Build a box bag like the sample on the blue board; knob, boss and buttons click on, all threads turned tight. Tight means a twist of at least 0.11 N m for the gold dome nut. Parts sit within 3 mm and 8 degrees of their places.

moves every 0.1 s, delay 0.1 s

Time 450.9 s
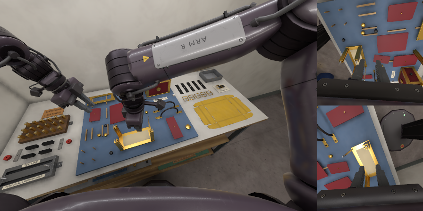C549 R479603310500600500498500400027e550508298 L425594328534594503492500600027e373533258 E500550

R506499500 L502500503500499500509
R512498500500500501500 L503502508500498501500
R522498503500501503500 L505505517500495501500
R533497505500501504500 L507508527499493501500
R544496507501501504500 L509511537499491502500
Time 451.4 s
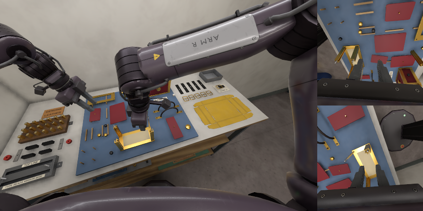C549 R487602311497600500498500400027e562508298 L427596334533594504486500599036e376530264 E500550

R552495509501501505500e556500488 L511513544499489503500
R555494509500501506500e560502481 L512514549500488503500
R556494508500501506500e560507477 L512515551500487503500
R557494508501501505500e557511473 L511515551500486502500
R557494509501502505500e553513468 L511515552501486502500
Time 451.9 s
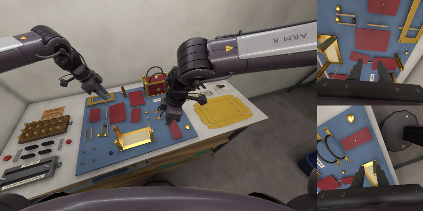C550 R515600316486599501496500400027e595511285 L432605360527596508465502594036e390527285 E500550

R557495509500502506500e548517465 L510514550501487502500
R557495510500501506500e542520465 L510513547501488502500
R558494510500501505500e536521466 L509511539501490502500
R557494509500501505500e529521468 L507508530501492501500
R555494508500502505500e523520471 L503505520501494500500
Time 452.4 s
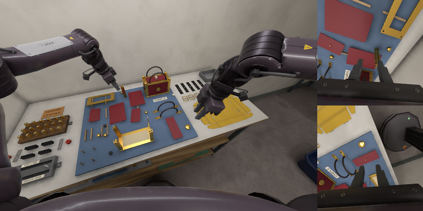C550 R546597322475597502493500400027e618522264 L437612385522597514446500584036e411532302 E500550

R552494508500502505500e517518477 L501503511501496500500
R545495508500501504500e511513484 L500501504
R535496506500501503500e505507491
R523496504
R513497502500500500500
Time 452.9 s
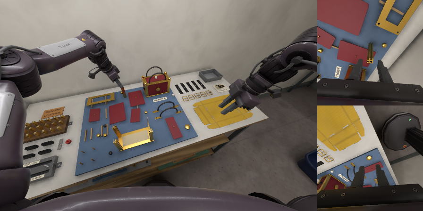C550 R571595326466594503491500400027e624530254 L438614391521597515442500581036e414534304 E500550

R505498500
R501499499
hold
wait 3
R498499499 L498500498
R497499499 L497500497
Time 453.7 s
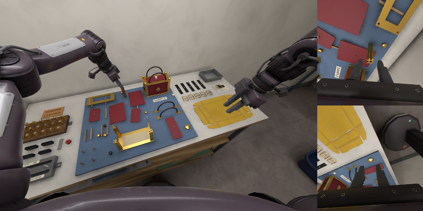C550 R574594326466594503491500400027e624530254 L438614391521597516442500581036e414534304 E500550

hold
hold
hold
L500502499
L501505499
L502510499
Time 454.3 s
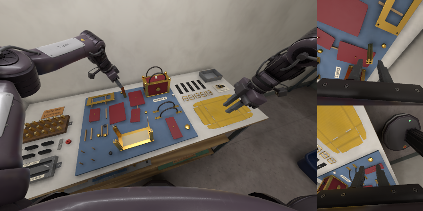C550 R573594326466594503491500400027e624530255 L437614391521597516442500581036e414535304 E500550

L503514500
L503518501
L504519502
L504518501
L503516500
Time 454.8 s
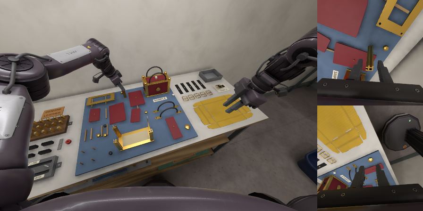C550 R573594326466594503491500400027e624529255 L439623392521597515442500581036e416539306 E500550

L502511500500500500500
L501506499
L500502498
hold
hold
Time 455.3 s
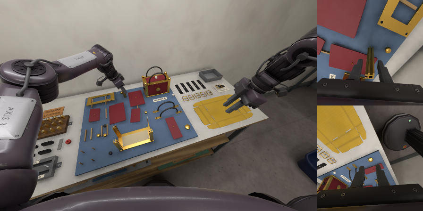C550 R573594326466594503491500400027e624530254 L441628393521597515442500581036e418543307 E500550

L499499498500500500464
hold
hold
hold
hold
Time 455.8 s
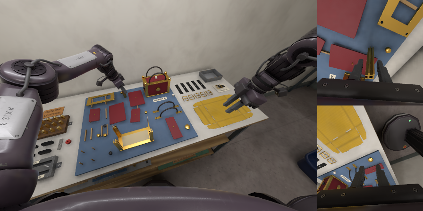C550 R573594326466594503491500400027e624530254 L441628393521597515442500581026e419543307 E500550

hold
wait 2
L499495498
L499489498
L500479497
L501471496
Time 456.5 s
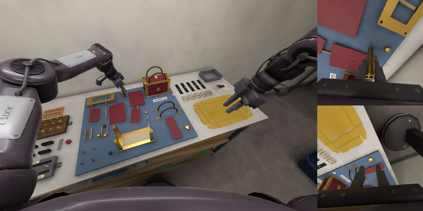C550 R573594326466594503491500400027e624529254 L441626393521597515442500581017e418542307 E500550

L506470488500501500500
L513472478500503500500e487479491
L521476467499504500500e481480487
L527479459499506500500e480484486
L530480455500507500500e480487485
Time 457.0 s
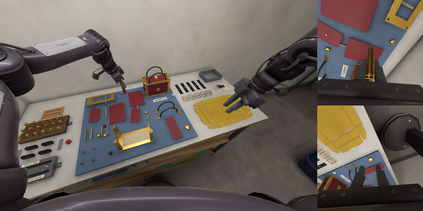C550 R573594326466594503491500400027e624530254 L448610382521597514446500584017e408530300 E500550

L532481454500506500500e485489487
L532482454499506500500e489490489
L532481454499507500500e492491491
L532481454499507499500e495492493
L532481454499507499500e497492494
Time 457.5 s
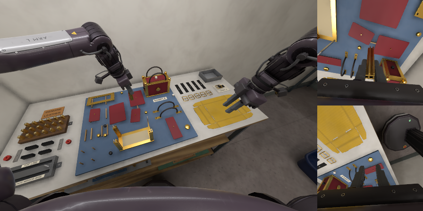C550 R573595327466594503491500400027e624530255 L466600357522597512457499590017e400524293 E500550

L532481454499507500500e500491496
L531482454499506500500e504491498
L529484457500506499500e505492499
L525489463500505499500
L516498476499504500500
